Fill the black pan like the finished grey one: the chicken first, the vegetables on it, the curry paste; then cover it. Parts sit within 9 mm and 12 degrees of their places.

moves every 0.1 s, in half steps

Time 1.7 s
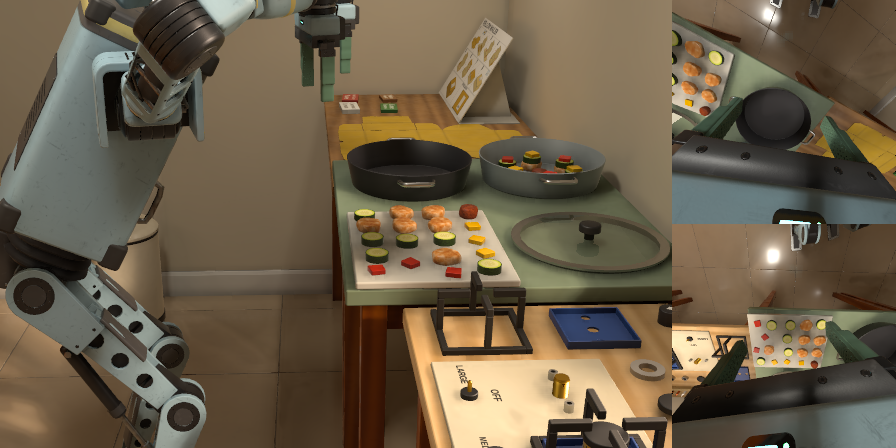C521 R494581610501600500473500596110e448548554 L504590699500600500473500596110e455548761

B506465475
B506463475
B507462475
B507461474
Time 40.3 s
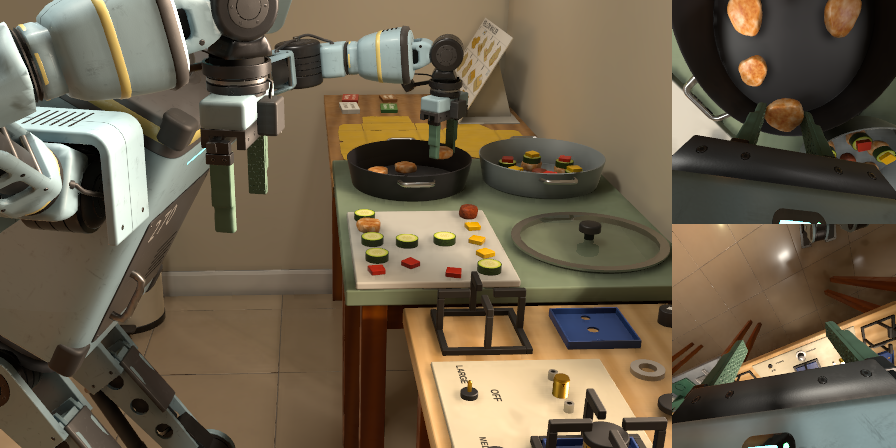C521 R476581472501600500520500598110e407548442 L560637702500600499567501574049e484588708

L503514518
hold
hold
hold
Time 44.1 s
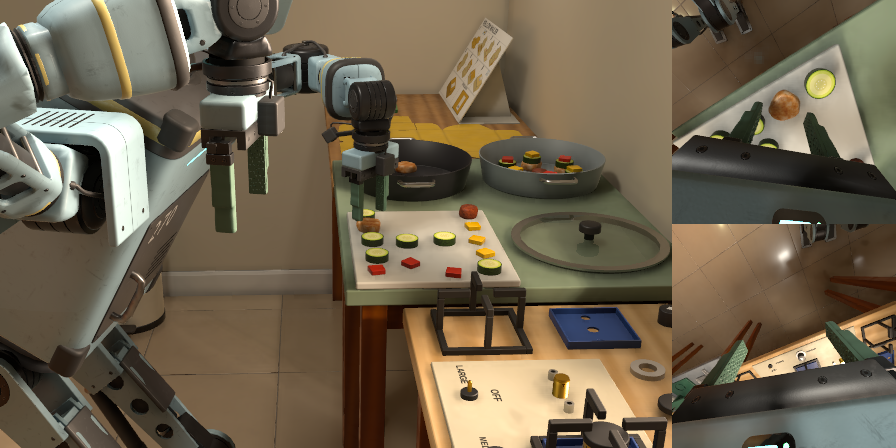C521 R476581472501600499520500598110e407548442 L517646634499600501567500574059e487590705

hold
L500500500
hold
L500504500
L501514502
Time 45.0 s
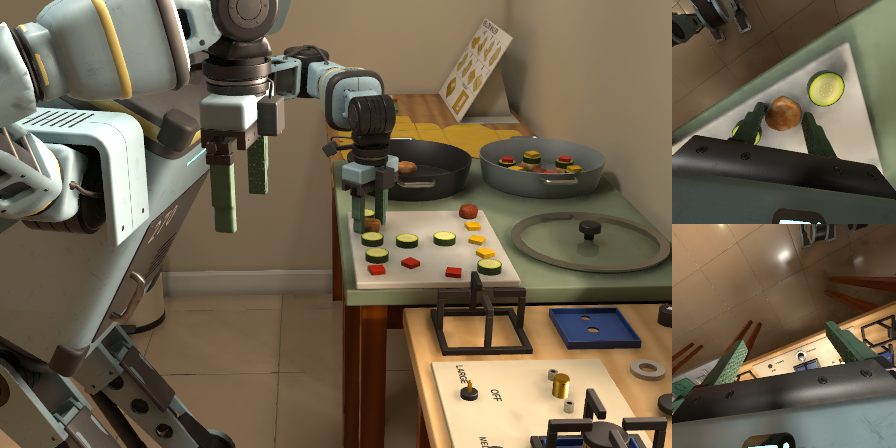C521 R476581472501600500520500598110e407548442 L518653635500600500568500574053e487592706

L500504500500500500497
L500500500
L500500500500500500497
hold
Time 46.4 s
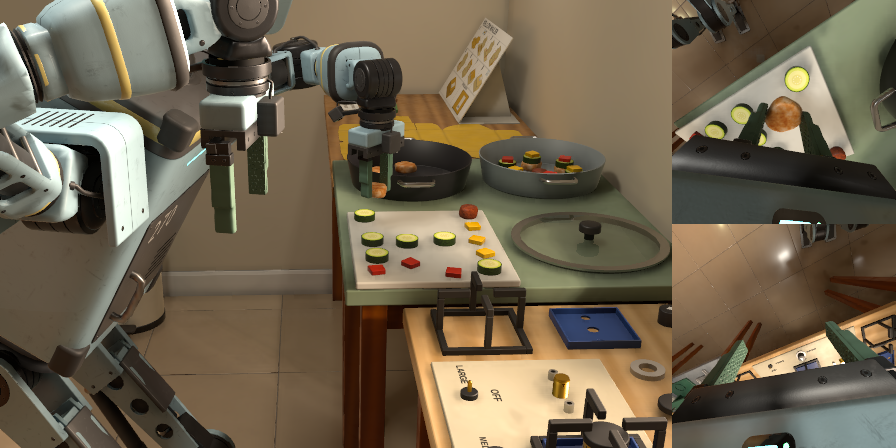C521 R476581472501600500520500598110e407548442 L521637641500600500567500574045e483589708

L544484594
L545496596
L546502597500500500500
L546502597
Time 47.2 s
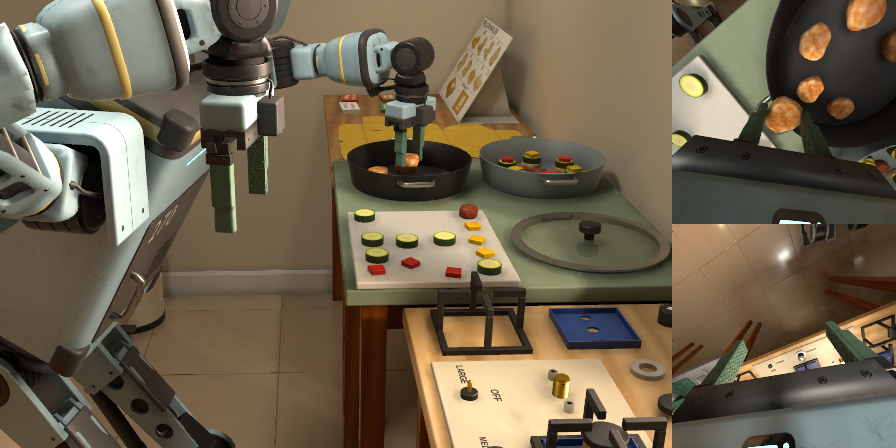C521 R476581472501600500520500598110e407548442 L542635685500600499567501574045e471590714

L548502596e512494496
L545502596e518492494
L548500596e527494490
L547502595e535496487
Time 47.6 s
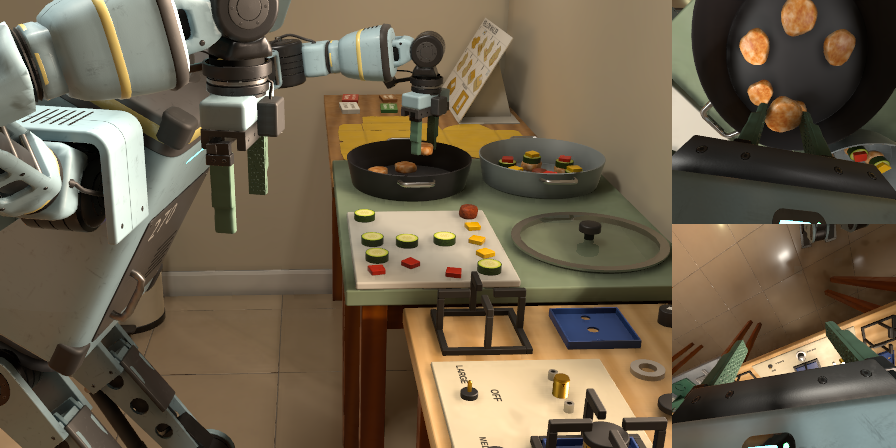C521 R476582472501600500520500598110e407548442 L552636707499600499567501574045e474589713

L545502589e540494481
L540506582
L532516561
L521522536
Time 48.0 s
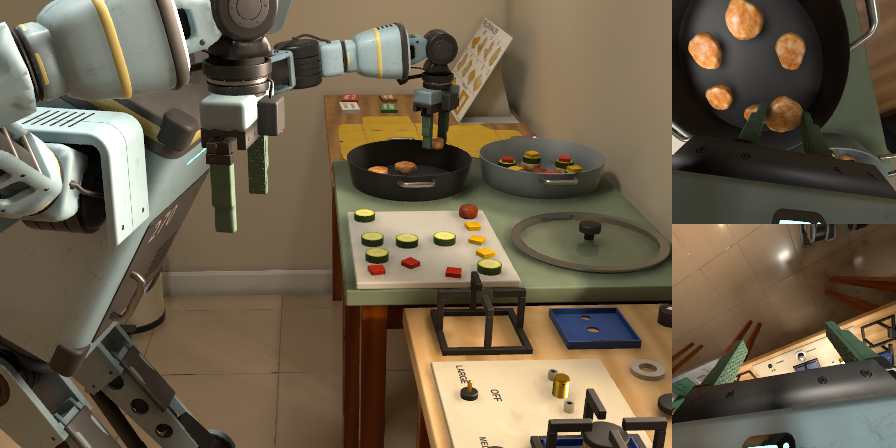C521 R476581472501600500520500598110e407548442 L559638722500600499567501574045e483588708

L512514516
L504504505
hold
hold
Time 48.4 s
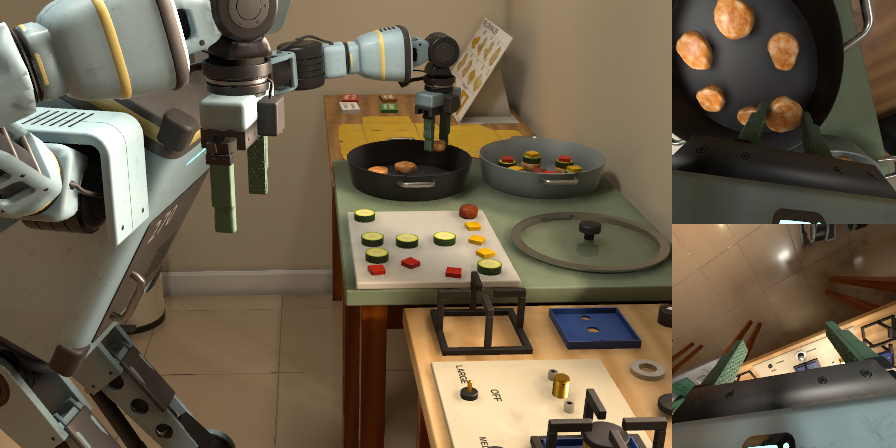C521 R476581472501600500520500598110e407548442 L560639724500600500567500574045e485589707

L502518499
L502538499
L500556500
L501560502
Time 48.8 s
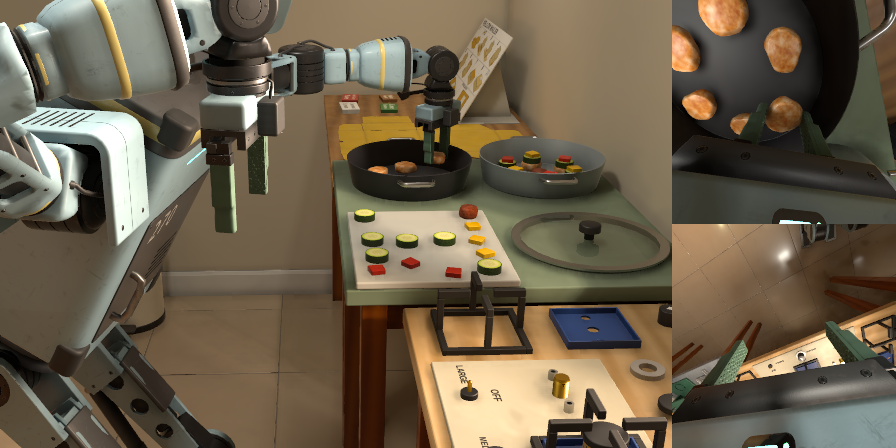C521 R476581472501600500520500598110e407548442 L560648723500600500567500574045e485591707

L501552502
L502536499
L502518499499500498500
L500506500499500498510
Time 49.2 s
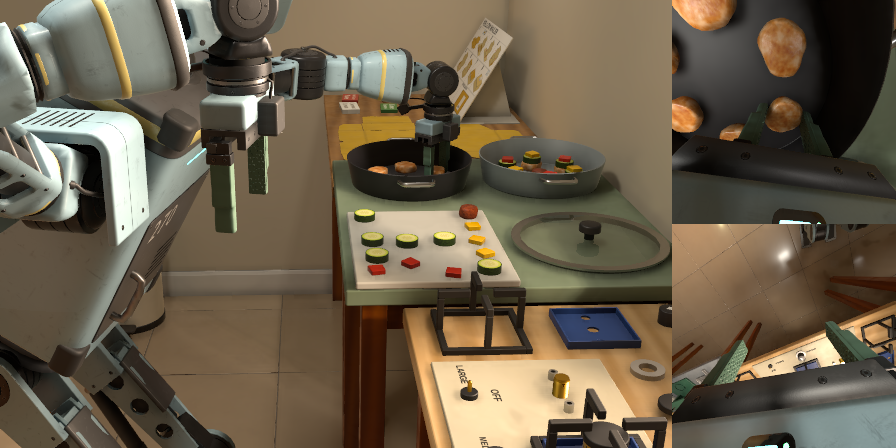C521 R476581472501600500520500598110e407548442 L560655724500600500567500574047e485593707

hold
L500500500
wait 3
L500480500
L499456498500500500497
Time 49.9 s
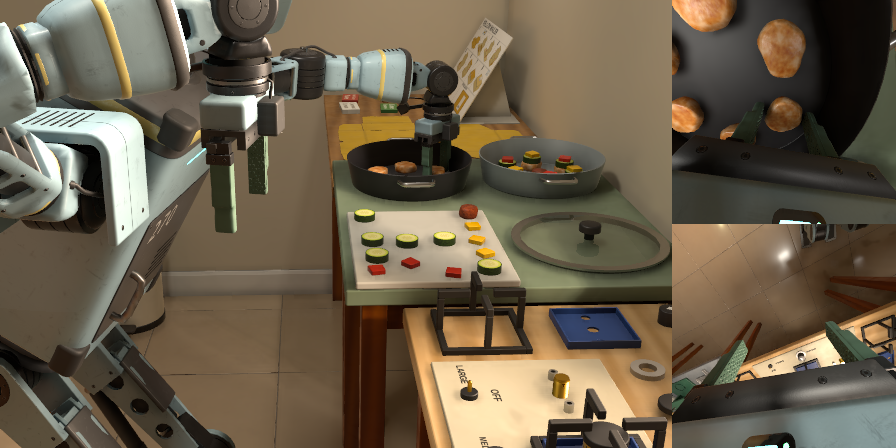C521 R476581472501600500520500598110e407548442 L560654724501600500567500574055e485593707

L493430488
L484420475
L470434448
L455458424
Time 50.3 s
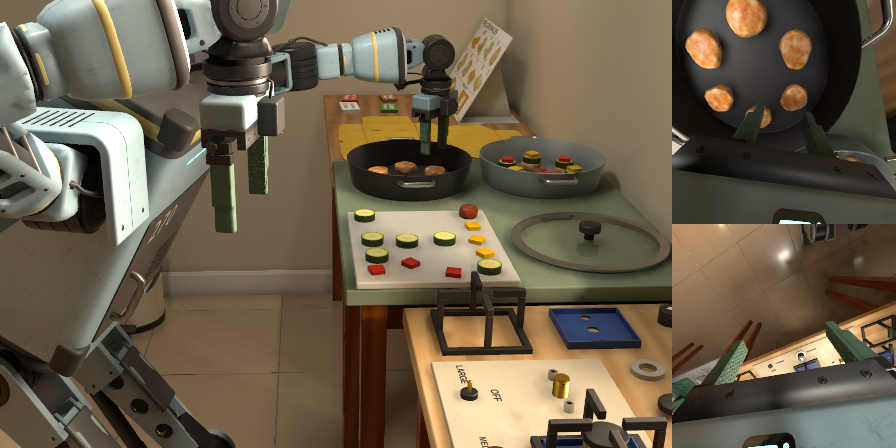C521 R476581472501600500520500598110e407548442 L557639717501600500567499574052e480590710

L446480408
L442494404500500503500
L442502404
L444502402
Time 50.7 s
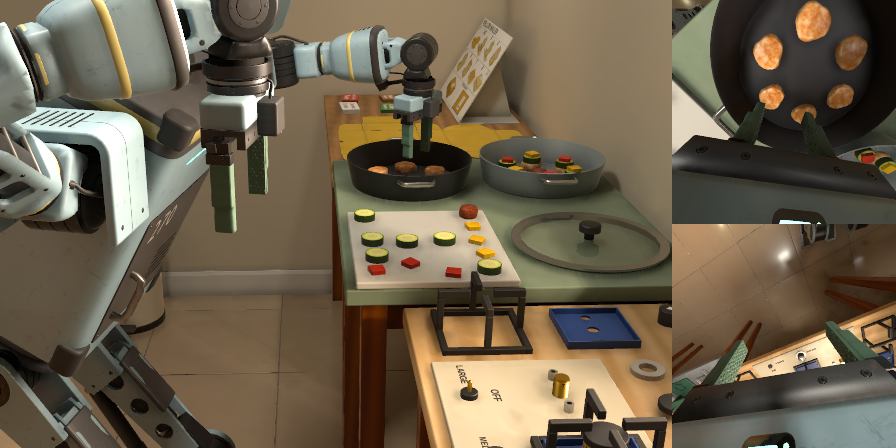C521 R476581472501600500520500598110e407548442 L545636698500600501567499574052e470590714

L444502402
L444502402
L444504402
L443506401
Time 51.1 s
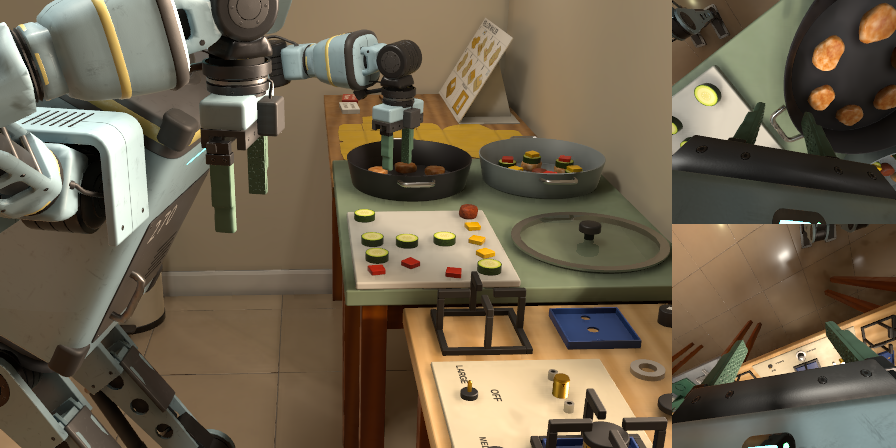C521 R476581472501600500520500598110e407548442 L533636677501600500567499574052e466590716

L443512401
L445518404
L448530412e526498491
L455540424e529498489
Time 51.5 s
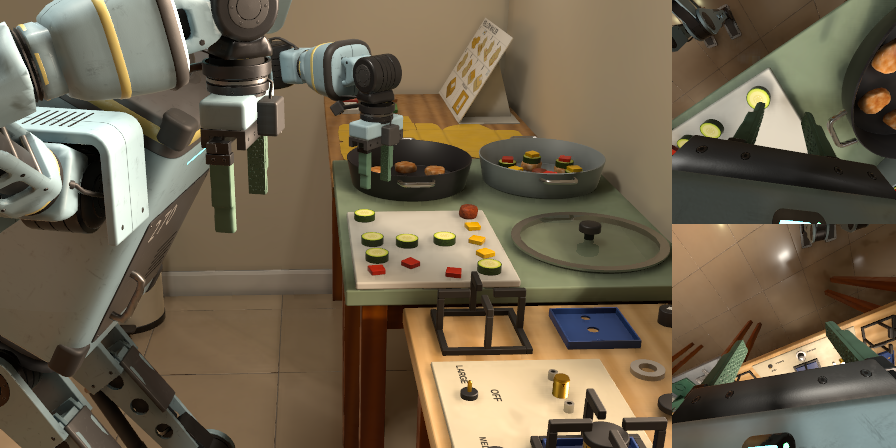C521 R476581472501600499520500598110e407548442 L521640657500600500567500574052e469590715

L470544448e524504492
L486542473500500500500e514506495
L495524489500500500500
hold
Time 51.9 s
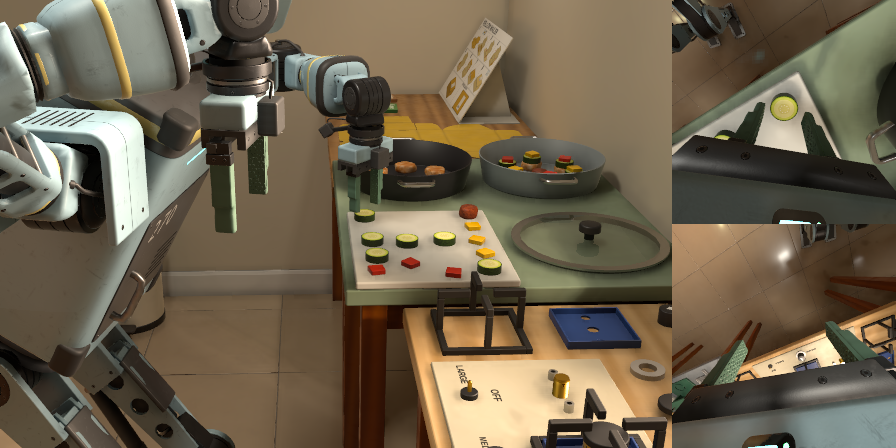C521 R476581472501600500520500598110e407548442 L516648649500600500567500574052e473591713

hold
hold
L500512503
L501524504500500500497
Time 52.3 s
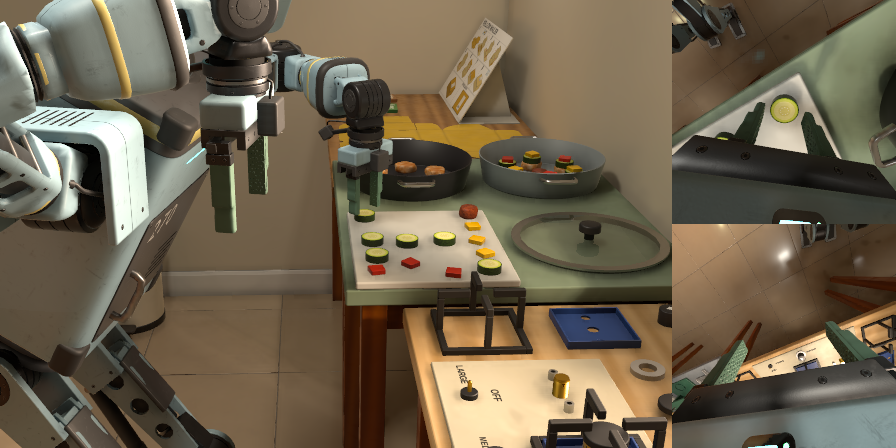C521 R476581472501600500520500598110e407548442 L516649650500600500567500574051e473591713

L500526503
L501520502500500500497
L500512500
L500504500500500500497
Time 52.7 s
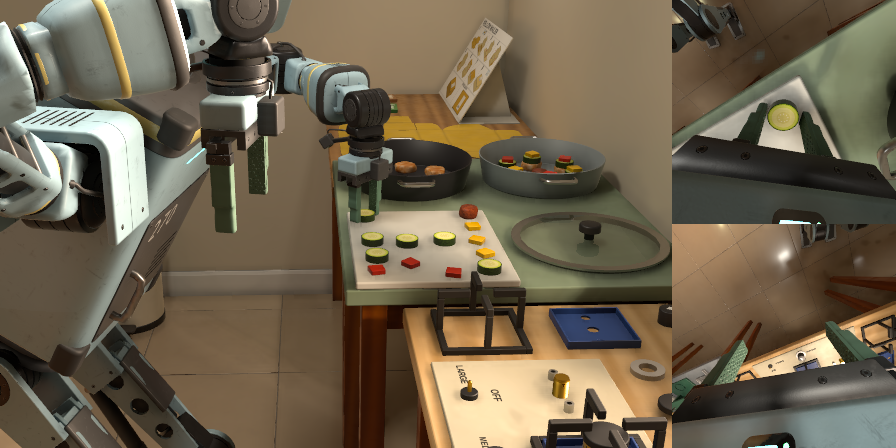C521 R476581472501600500520500598110e407548442 L516653650500600500567500574043e473592713

hold
L500500500500500500497
hold
L500500500500500500497
hold
hold
L500500500500500500496
L500500500500500500509
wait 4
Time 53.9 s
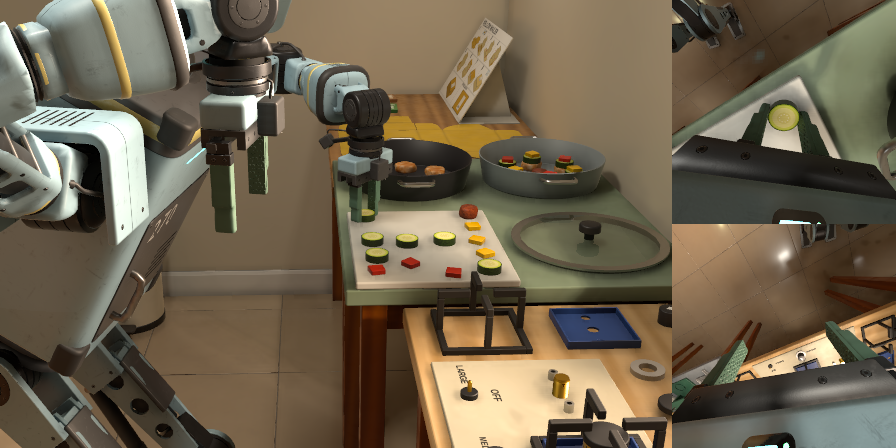C521 R476581472501600500520500598110e407548442 L516653650500600500567500574040e472592713

L500480500
L501458502
L504436512
L508424529
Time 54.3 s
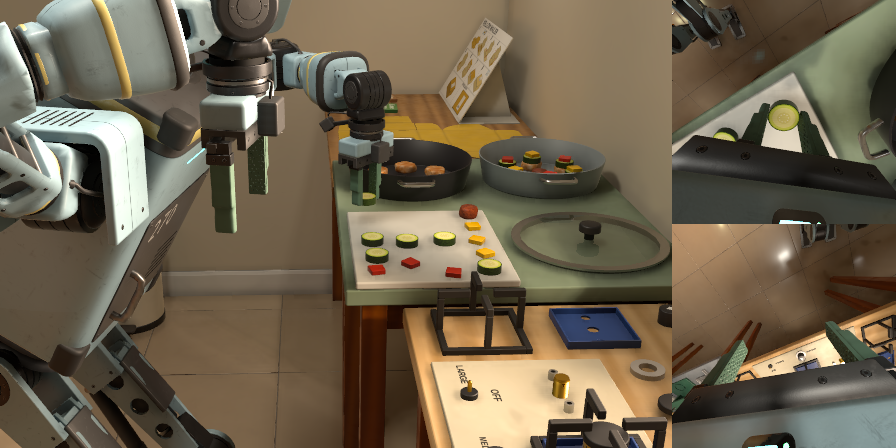C521 R476581472501600500520500598110e407548442 L517645651500600500567500574040e471591714

L518438559
L527464584
L532486598
L533496602500500500500
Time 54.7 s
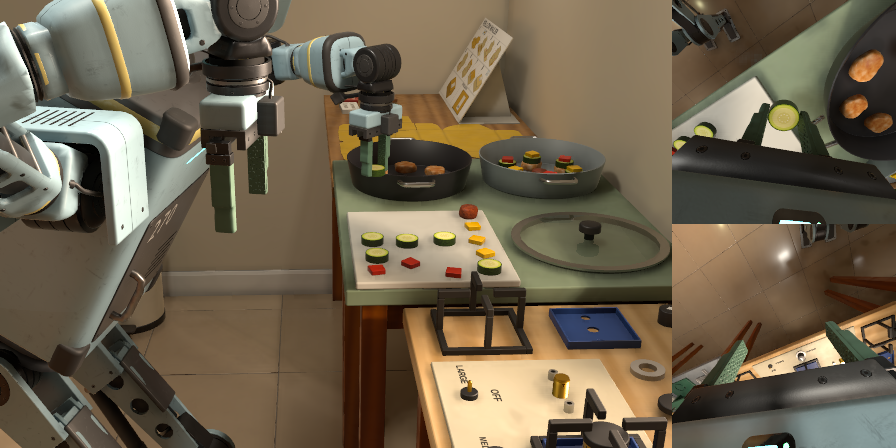C521 R476581472501600500520500598110e407548442 L522636667500600500567501574040e463590717

L534500604
L534500604
L534500601e487506502
L534502601e496506501
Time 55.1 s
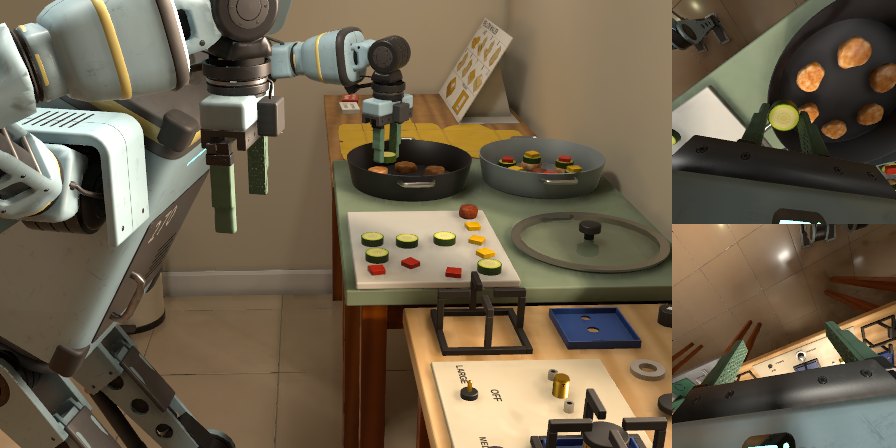C521 R476582472501600500520500598110e407548442 L530636692499600499567501574040e458590718

L533502602e503502500
L534500604e510498497
L535500603
L536502600
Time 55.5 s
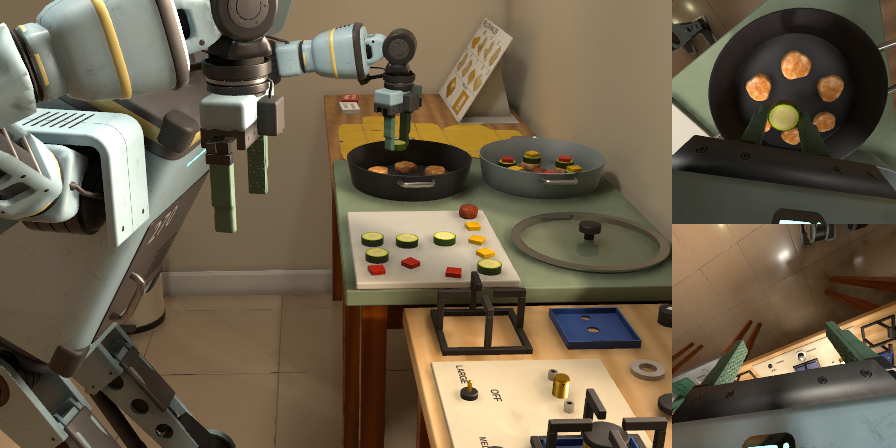C521 R476581472501600500520500598110e407548442 L537636712499600499567501574040e460590717

L532504595
L531508586500500497500
L522516564
L514522539
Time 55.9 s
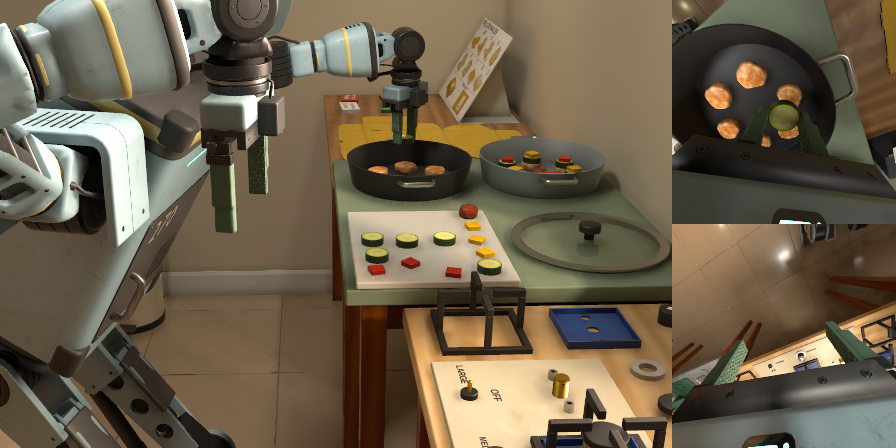C521 R476581472501600500520500598110e407548442 L543638731500600499567501574040e467591715

L509516519
hold
hold
hold
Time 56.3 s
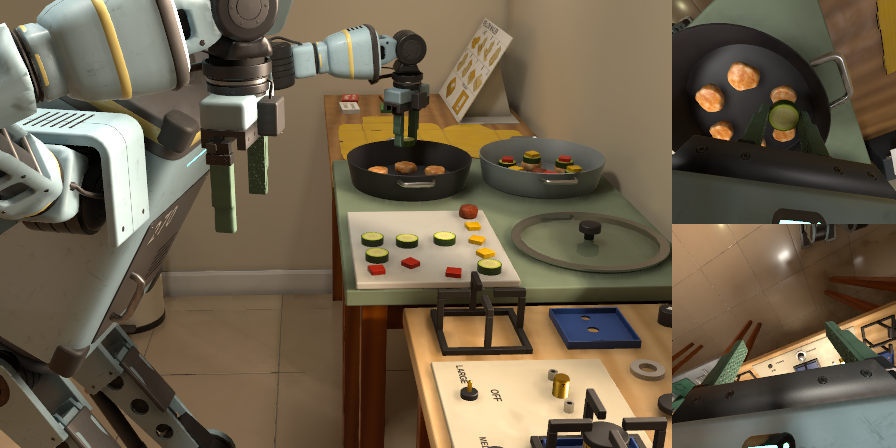C521 R476581472501600500520500598110e407548442 L544640733500600500567500574040e468591715

L502514499
L502528499
L499540498501500502500
L499542498
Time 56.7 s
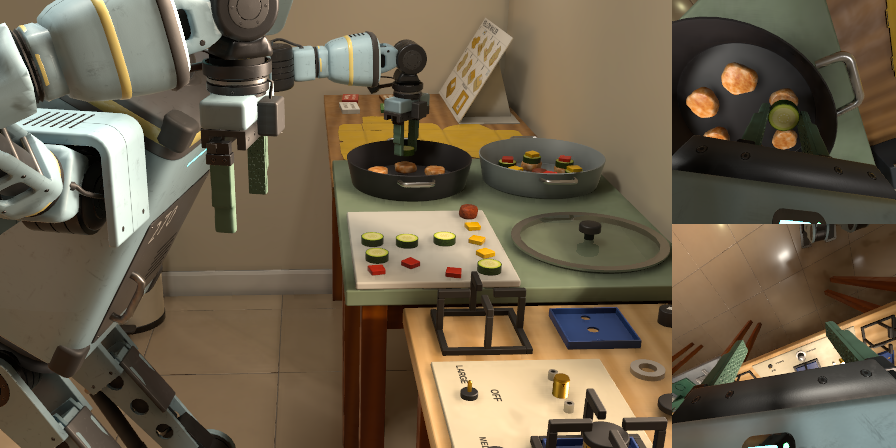C521 R476581472501600500520500598110e407548442 L544646732500600500567500574040e468592715

L500534500
L500524500
L500514500
L500506500500500500510
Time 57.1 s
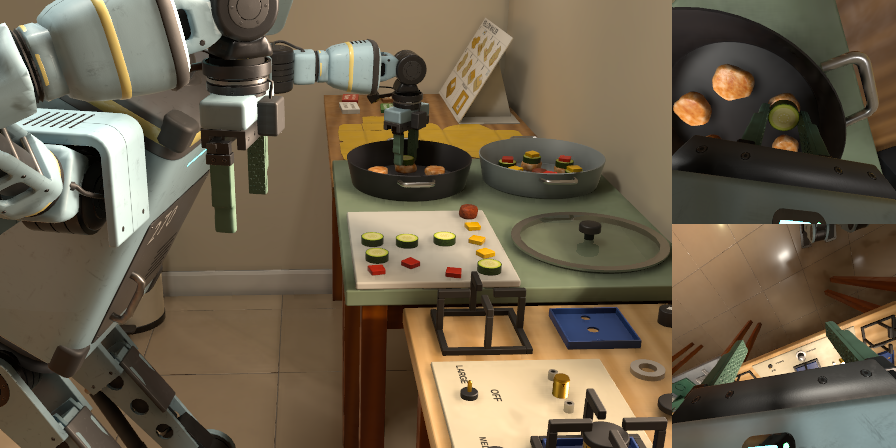C521 R476581472501600500520500598110e407548442 L544651732500600500567500574040e468592715

L500502500
hold
hold
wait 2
L500478500
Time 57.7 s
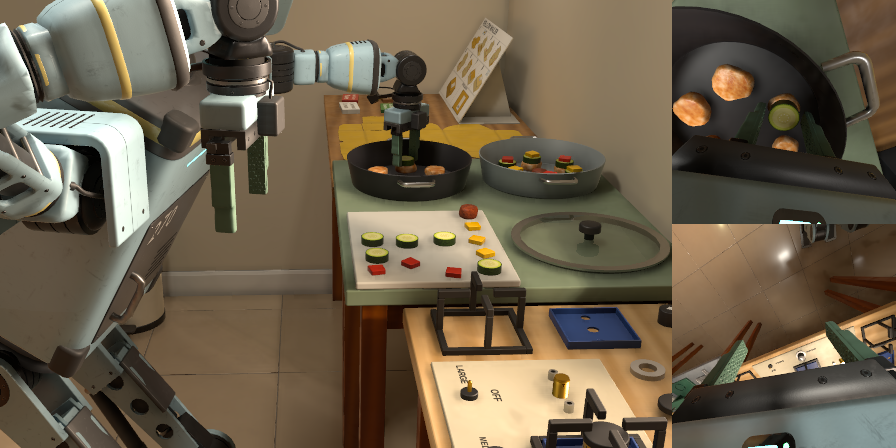C521 R476581472501600500520500598110e407548442 L544651732499600500567500574050e468592715

L501456494
L502440476
L503434453
L505452425
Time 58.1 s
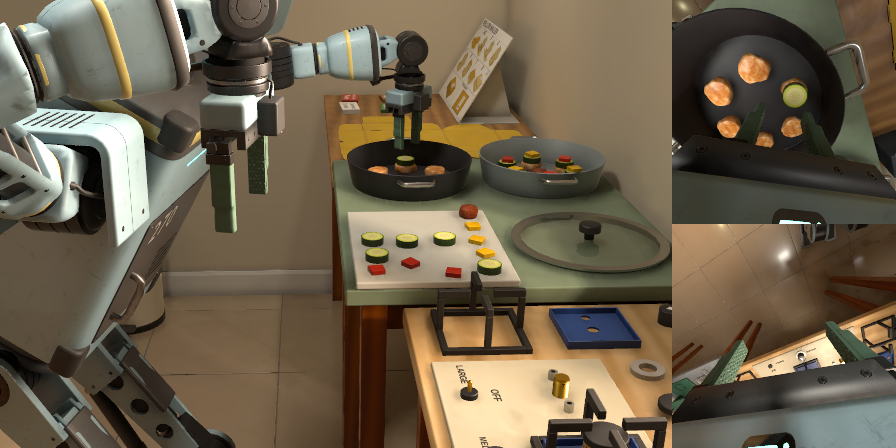C521 R476581472501600500520500598110e407548442 L544638725500600500567500574050e468591715

L508476403
L508494393
L509500390
L509500390
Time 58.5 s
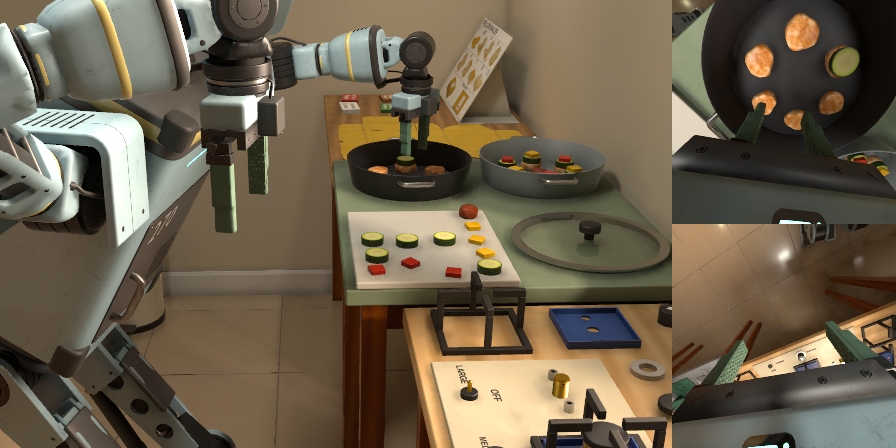C521 R476581472501600499520500598110e408548442 L546636702500600501567500574050e469591715

L509500390
L509500390
L509500390e541498482
L509500390e546492479
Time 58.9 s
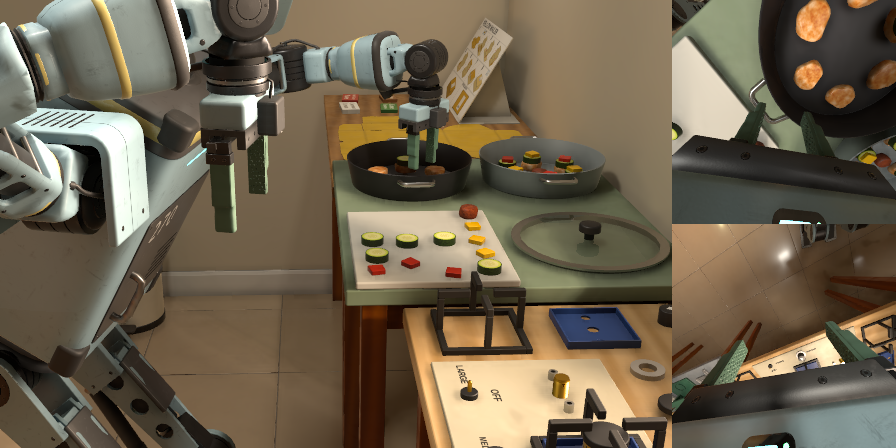C521 R476581472501600499520500598110e407548442 L547636678500600501567500574050e477592711

L509500390e552496472
L509500390
L509500390
L507504391
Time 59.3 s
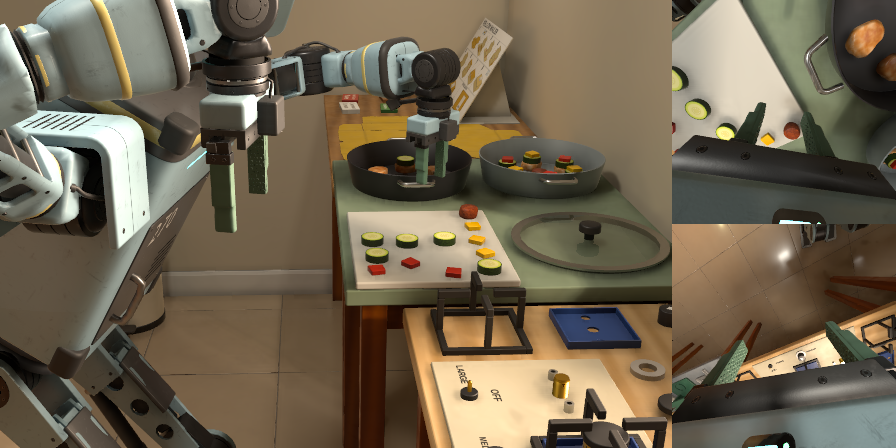C521 R476581472501600499520500598110e408549442 L549636654500600500567500574050e489591704

L507506391
L509510390
L508518393
L507528401
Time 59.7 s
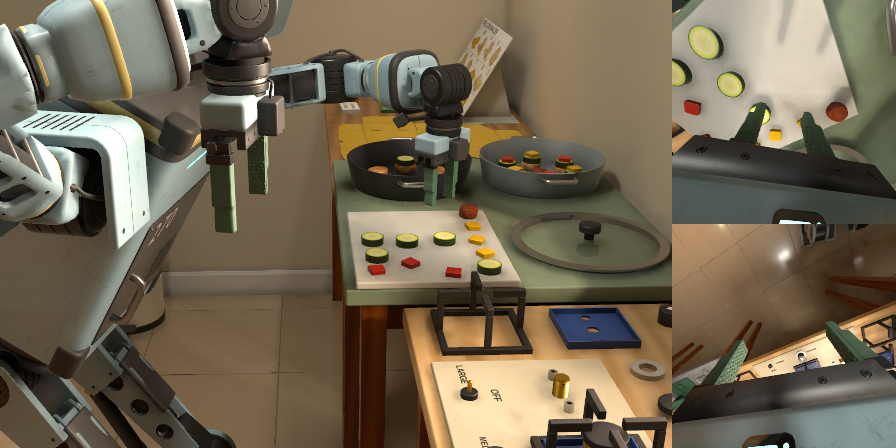C521 R476581472501600499520500598110e408549442 L551639630500600500567500574050e502593693

L506536414e543510447
L505540442
L503538470
L500526490
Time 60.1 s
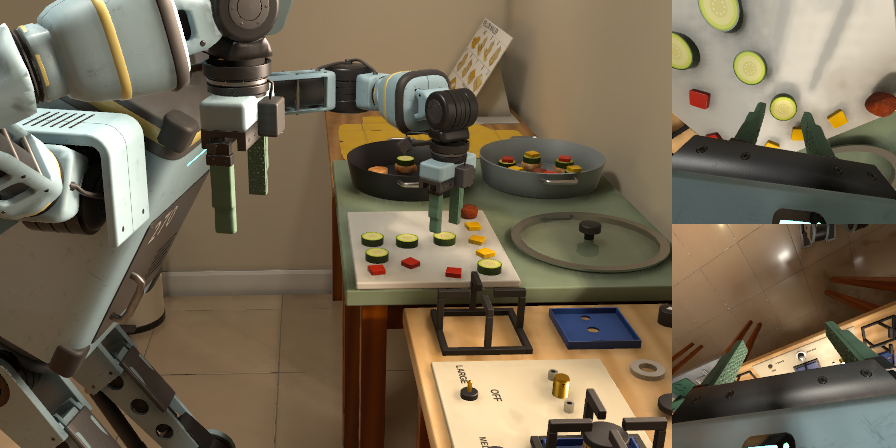C521 R476582472501600500520500598110e408548442 L551647619499600500567500574050e509596684

hold
hold
hold
L502512499
L502524499500500497497
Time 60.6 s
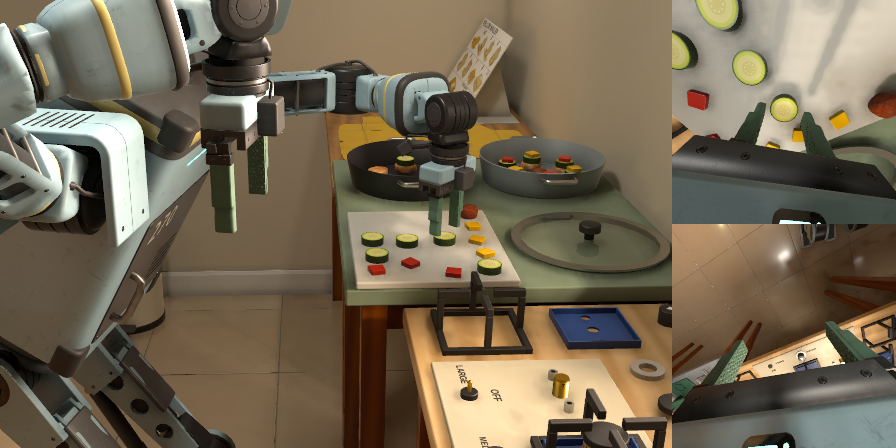C521 R476581472501600500520500598110e407548442 L551648619500600500567500574050e509597684

L500526500500500497496
L501520502500500500500
L501512502500500500497
hold
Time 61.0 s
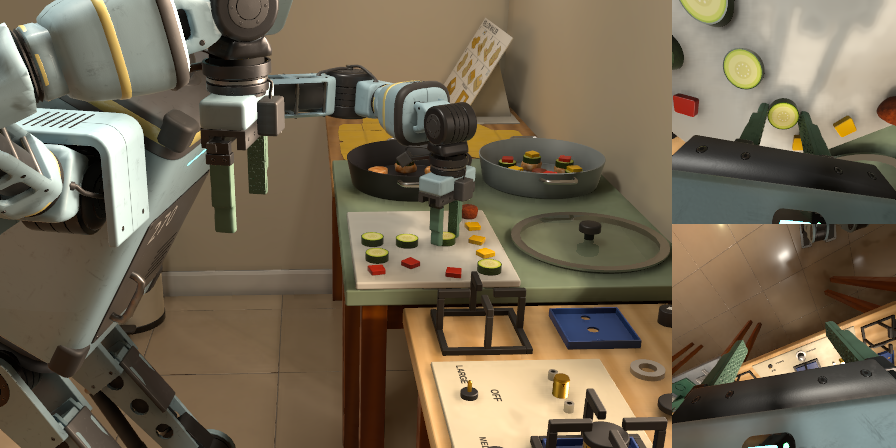C521 R476581472501600500520500598110e407548442 L552653619501600500567499574043e509599684

hold
L500500500500500500497
hold
L500500500500500500497
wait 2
L500500500500500500496
L500500500500500500509
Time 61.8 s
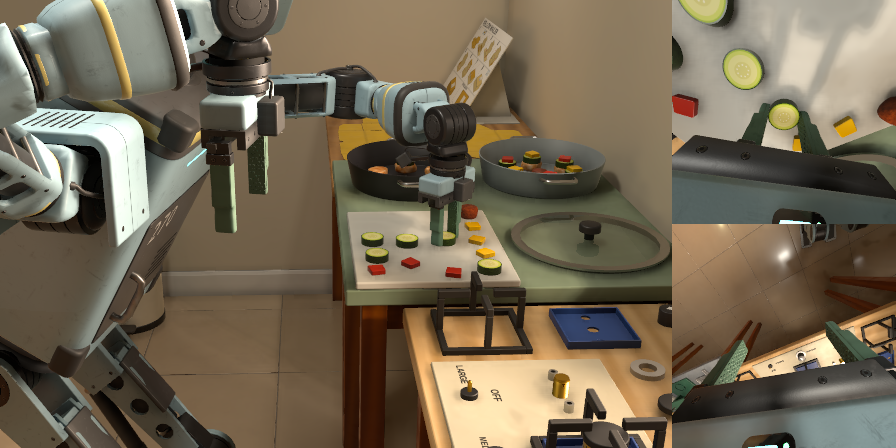C521 R476581472501600500520500598110e407548442 L552653619501600500567499574040e509599684

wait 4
L500480500
L498460501
L497436510
L493426525e489466518
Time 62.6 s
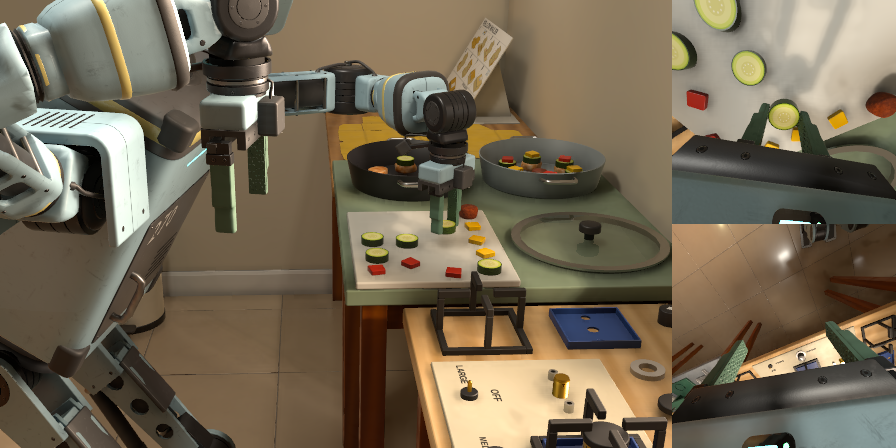C521 R476581472501600500520500598110e407548442 L551645620501600500567499574040e508596685

L487438554e473470537
L480462581500500503500e454482556
L477482598
L477492601
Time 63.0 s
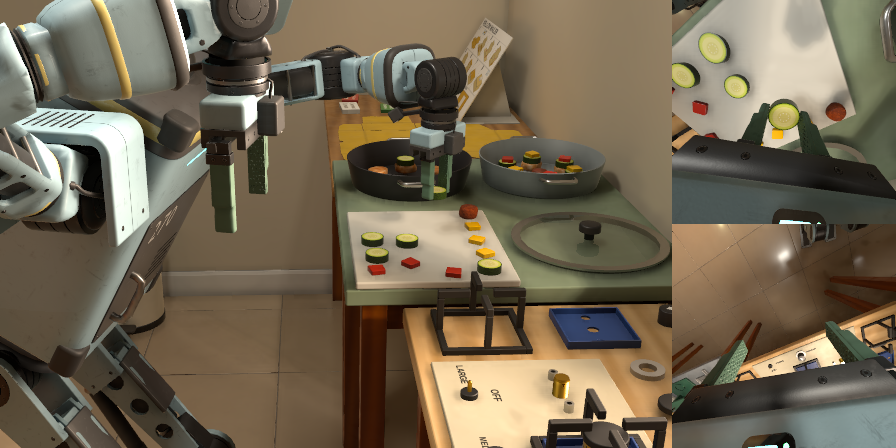C521 R476581472501600500520500598110e407548442 L548635636500600500567500574040e499591696

L475500602
L475500602
L475500602
L475500602
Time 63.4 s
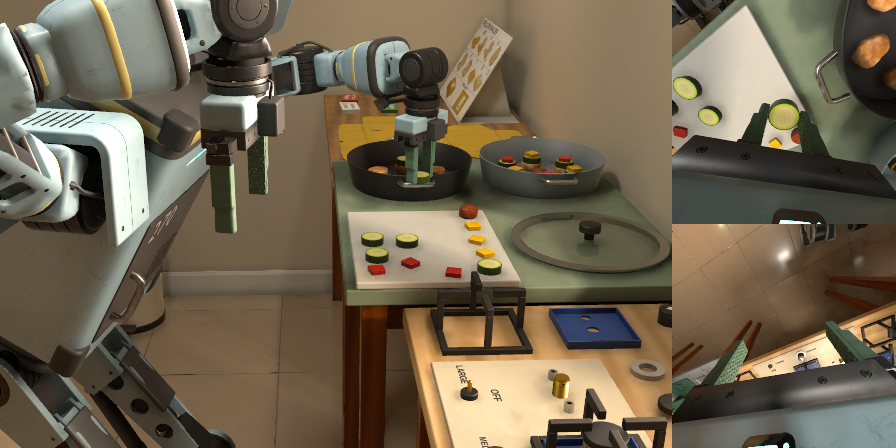C521 R476581472501600500520500598110e407548442 L543635658500600500567500574040e484592708

L477500601
L477500601
L474500600
L475500602
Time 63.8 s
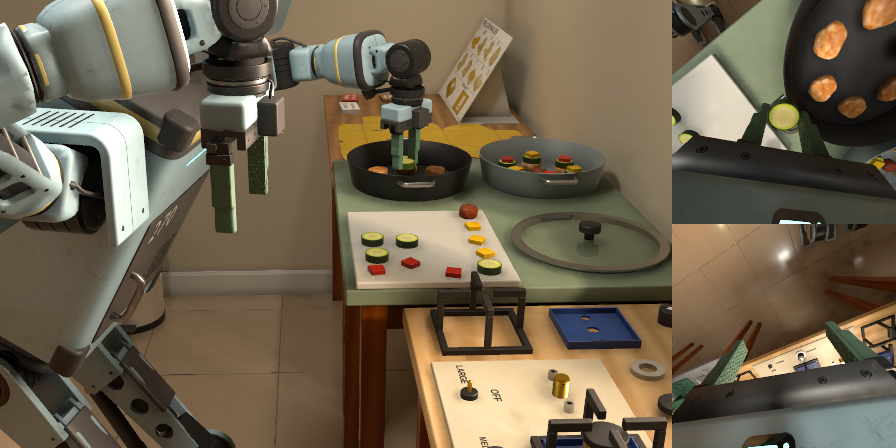C521 R476581472501600500520500598110e407548442 L538635677500600500567500574040e469591715

L475500602
L477500601
L476500599
L476500599e463502510
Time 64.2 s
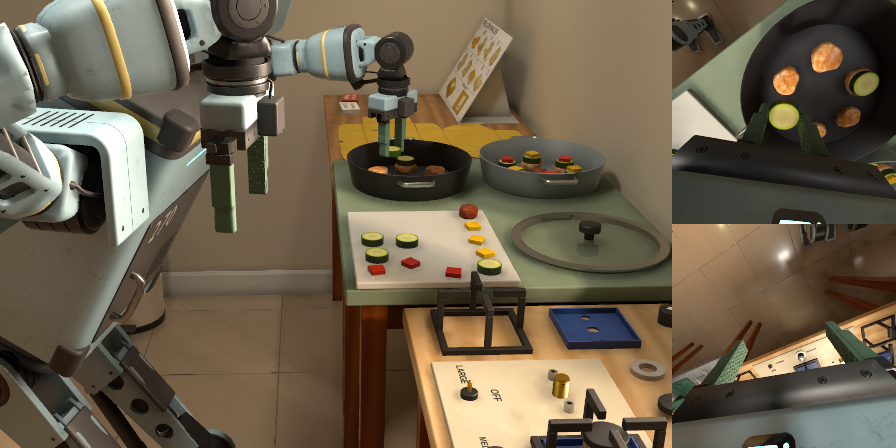C521 R476581472501600500520500598110e407548442 L533635700500600500567500574040e457589718

L476504596e469506508
L479508587
L486516562
L491522539501500502500
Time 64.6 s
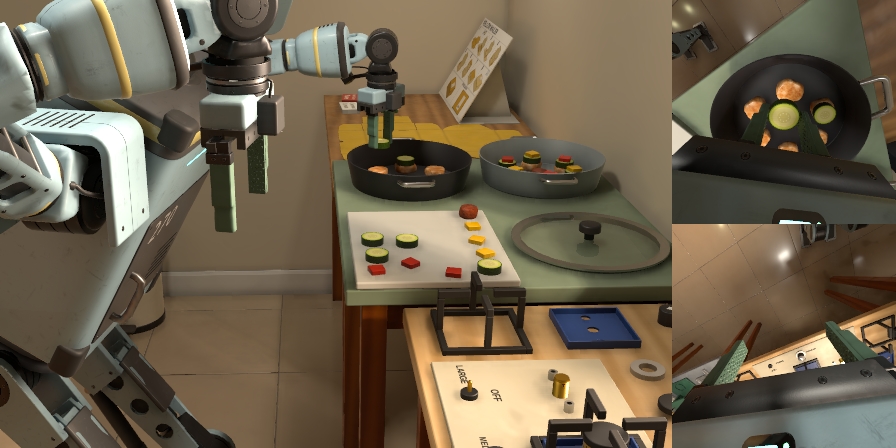C521 R476581472501600500520500598110e407548442 L528637720500600500567500574040e451590719

L496514518
hold
hold
hold
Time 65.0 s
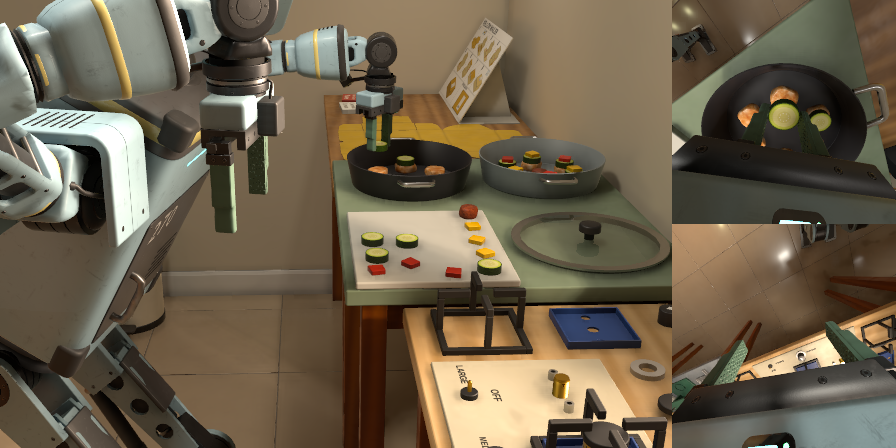C521 R476581472501600500520500598110e407548442 L527639723499600500567500574040e451590719

L499514498
L499530498
L500540500499500498500
L500542500
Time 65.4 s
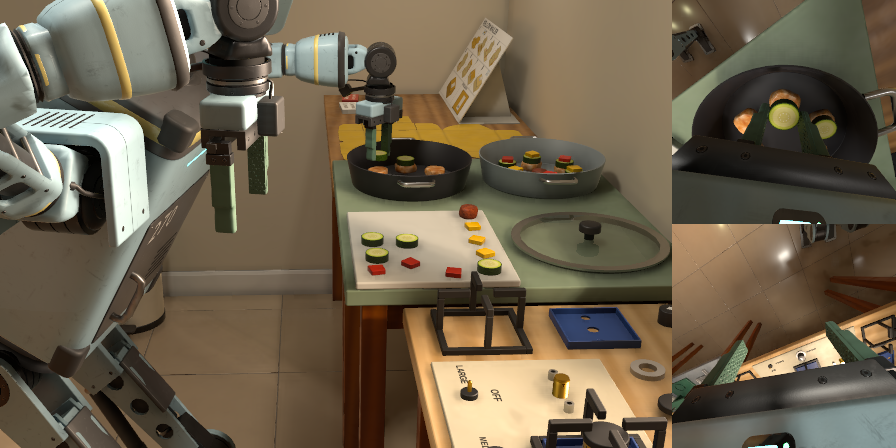C521 R476581472501600500520500598110e407548442 L527645722500600500567500574040e450590719

L500536500
L500526500
L500514500
L500506500502500499510
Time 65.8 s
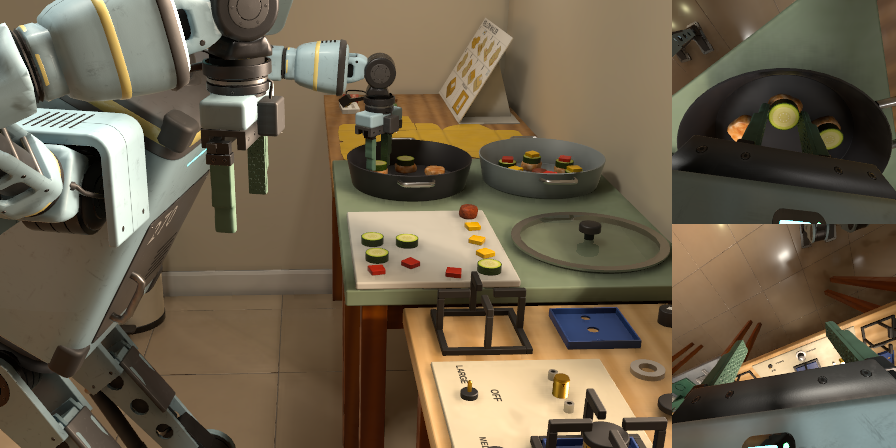C521 R476581472501600500520500598110e407548442 L527651722500600500567500574040e450590719

hold
L500500500500500500500
hold
hold
hold
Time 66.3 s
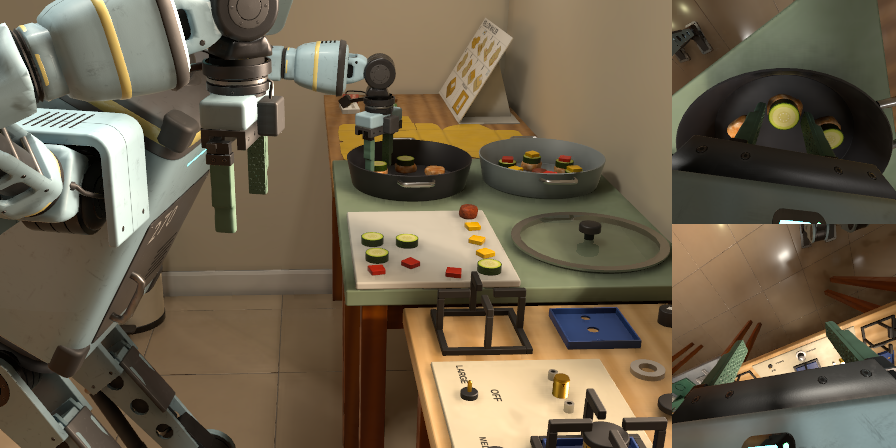C521 R476581472501600500520500598110e407548442 L527651722500600500567500574050e450590719

L499478498
L499456496
L498438474
L497434448
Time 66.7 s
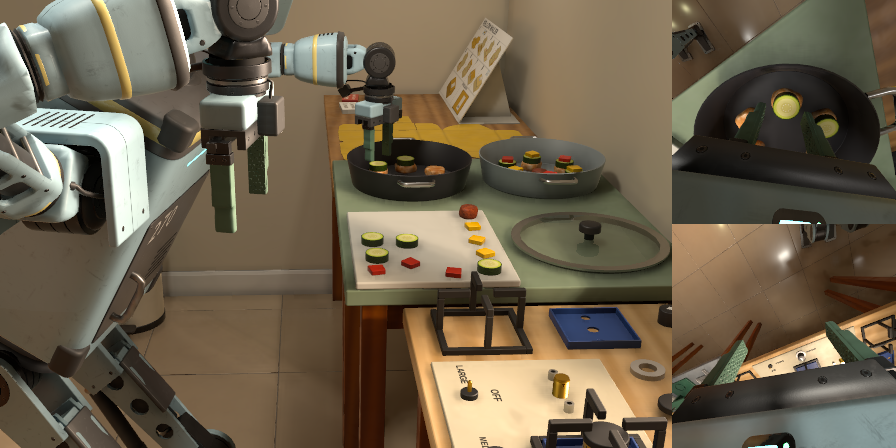C521 R476581472501600499520500598110e407548442 L527643720501600500567500574050e449589719

L493454419
L492480397
L490494388e513508501
L492500387
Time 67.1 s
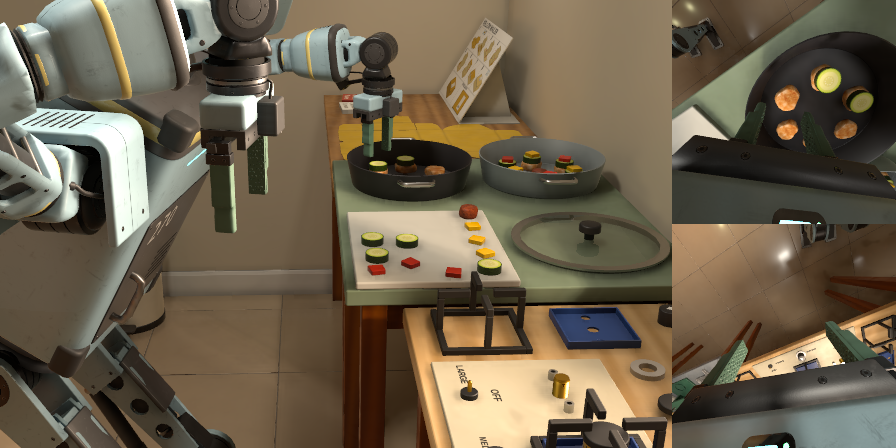C521 R476581472501600499520500598110e407548442 L525636700501600500567499574050e450590719

L492500387
L491500385
L492500387
L492502387
